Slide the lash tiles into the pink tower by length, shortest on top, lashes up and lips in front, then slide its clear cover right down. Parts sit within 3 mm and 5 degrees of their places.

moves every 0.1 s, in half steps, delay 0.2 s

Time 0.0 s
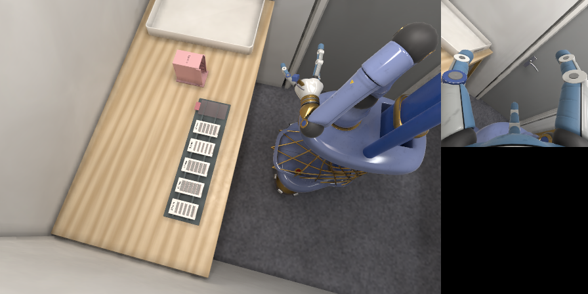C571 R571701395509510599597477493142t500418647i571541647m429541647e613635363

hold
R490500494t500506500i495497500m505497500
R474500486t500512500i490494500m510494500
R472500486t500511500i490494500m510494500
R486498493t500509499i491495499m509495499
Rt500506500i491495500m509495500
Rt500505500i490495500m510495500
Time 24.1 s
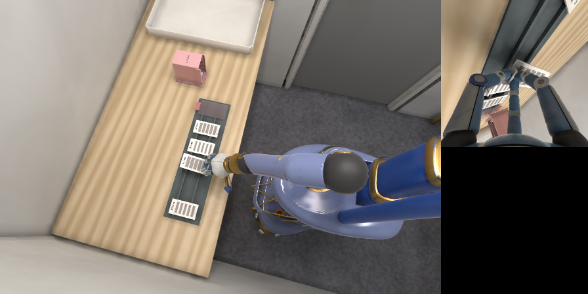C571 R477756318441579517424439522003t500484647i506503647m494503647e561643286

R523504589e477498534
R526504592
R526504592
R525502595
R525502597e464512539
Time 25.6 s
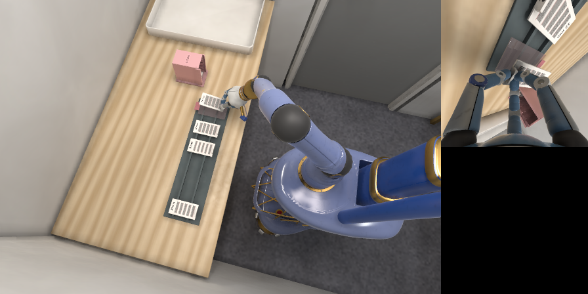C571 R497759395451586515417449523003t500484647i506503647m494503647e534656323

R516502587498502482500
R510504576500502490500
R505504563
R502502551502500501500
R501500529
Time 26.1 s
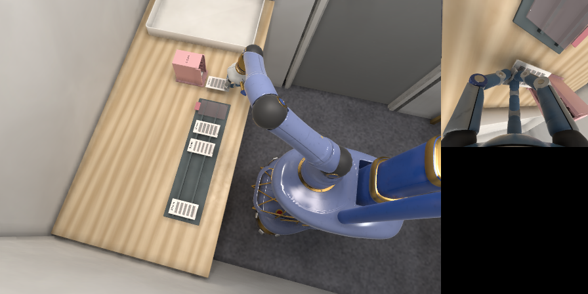C571 R502760418468594511409466525003t500484647i506503647m494503647e527668338

hold
R500498500
hold
R498500500
R486502503
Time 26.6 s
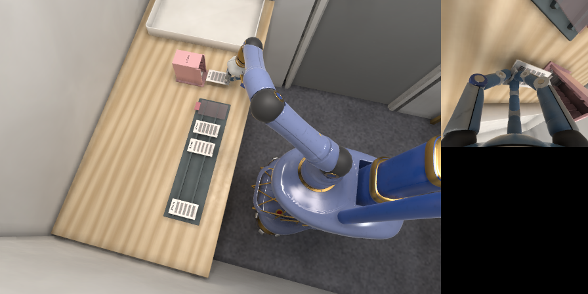C571 R502761423467594512410465524003t500484647i506503647m494503647e527670340

R473504508
R471502509502498500500
R475500508
R479498505
R481498505
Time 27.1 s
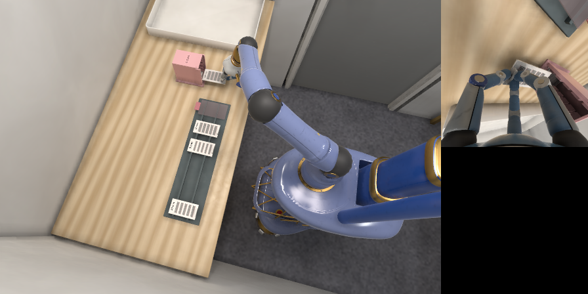C571 R497761425467594512409465523003t500484647i506503647m494503647e525673341

R486498503
Ri493497496
hold
hold
R510500498
R521500495
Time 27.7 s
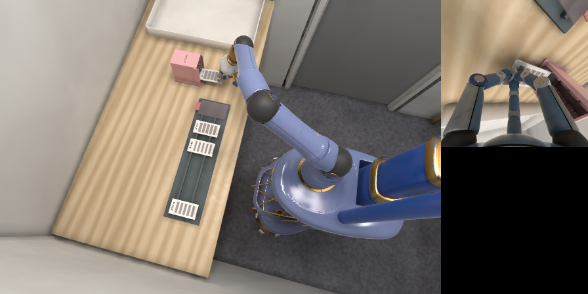C571 R494761425467594512409465523004t500484647i506503647m494503647e525674342

R533500490
R535500490
R523500492
hold
hold
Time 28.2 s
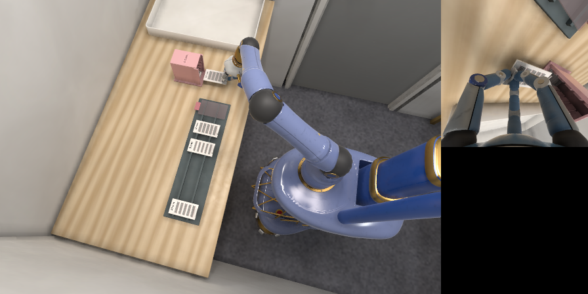C571 R501761424467593513409465523003t500484647i506503647m494503647e527670341

hold
R483498506500502498500
R465496510
R465498508500500498500
R475500506
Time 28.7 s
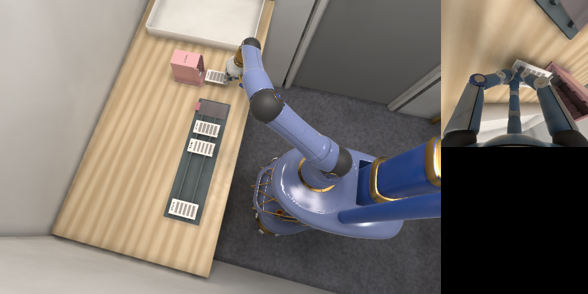C571 R499761424468594513409466524003t500484647i506503647m494503647e525672341

R479498507
R481500507
R486500503
hold
hold
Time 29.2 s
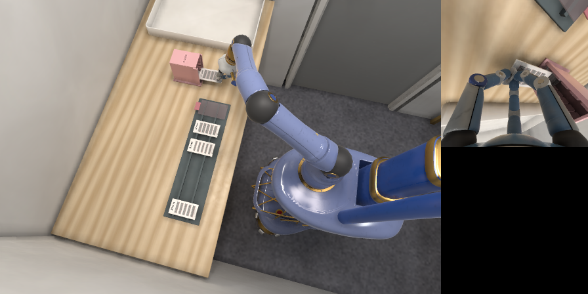C571 R492761426469594512409467524003t500484647i506503647m494503647e524675342

hold
R506500499
R514502497
R519502495
R521502493
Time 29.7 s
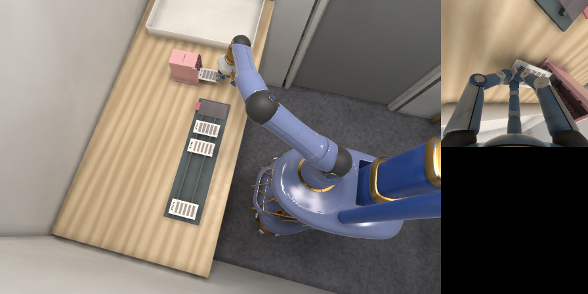C571 R493761426468594512409466524003t500484647i506503647m494503647e524674342

R525502492
R525500492
R516498496
hold
R500500500
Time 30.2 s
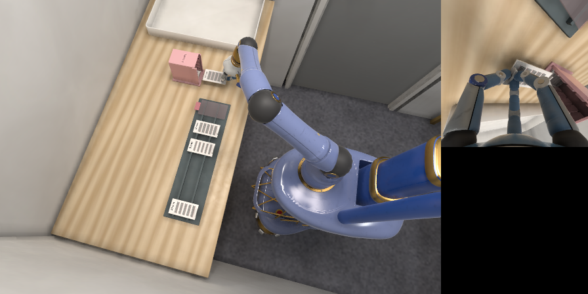C571 R499761424468594513409466524003t500484647i506503647m494503647e526672341

hold
R498500500
R482502504503502493500
R469502509504504491500
R467500510503504493500
R475500508
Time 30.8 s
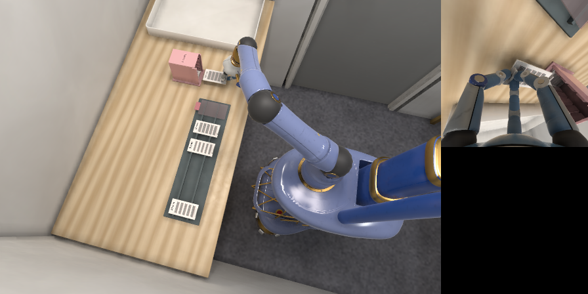C571 R496762425471595514408469524003t500484647i506503647m494503647e523674340

R477500506
R477500506t500507497i492496495m508496495
Ri491495494m509496494
R494498501
Rt500508496i490494494m510495494
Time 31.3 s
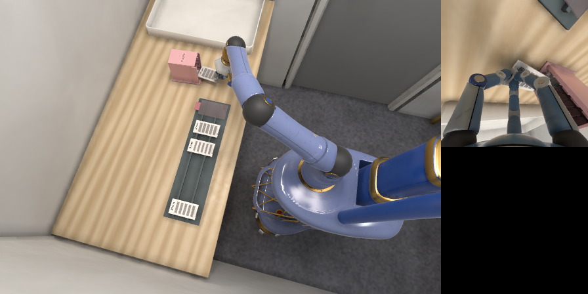C571 R490762427474595514408471526003t500484647i505503646m494502646e522678341

Rt500509495i489494493m511495493
R500500500t500510495i488493492m513494492
R508500498t500511495i487493492
R514498497i486492491m514493491
R519496495t500512494i485492490m515492490
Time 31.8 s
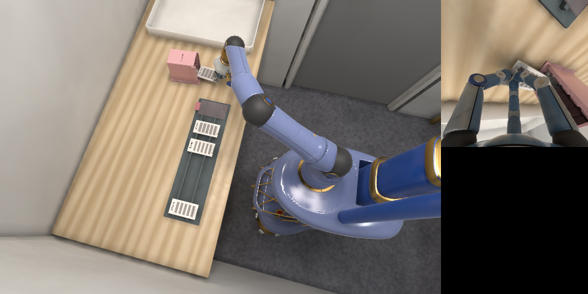C571 R490762426474595514408471526002t500485646i505503646m494502646e522677341

R521498495t500513494i484491489m516491489
R523500492i483491488m517491488
R525500492
R515498494t500513493i483490488
hold
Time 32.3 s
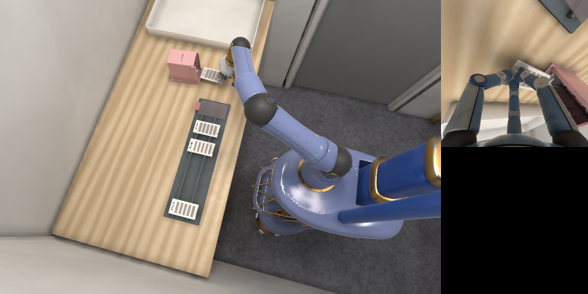C571 R496762425473595515408470526002t500485646i505503646m494502646e523674339

hold
R496500509500492498500
R494500518501484496500
R492500520501482496500
R492498516501486498500
